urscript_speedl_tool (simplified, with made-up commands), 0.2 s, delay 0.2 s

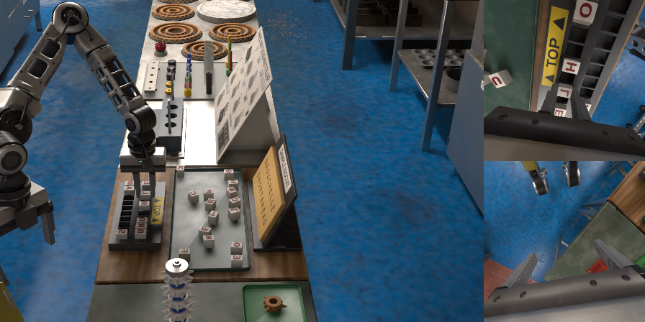R -386 790 1002, 0 100 0, 62 0 78, 110. L -232 981 1501, 1 100 0, -100 1 -4, 25. Base. Camera 1020, 1 51 86, 100 -2 0

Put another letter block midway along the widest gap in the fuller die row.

right: speedl(in_tool([0.000, 0.000, 0.000, 0.00, 0.00, 0.00]), a=5)
right: rq_move(0)
left: speedl(in_tool([0.001, -0.001, 0.003, 0.00, 0.00, 0.00]), a=5)
left: rq_move(175)
set_base([0.000, 0.000, 0.00])
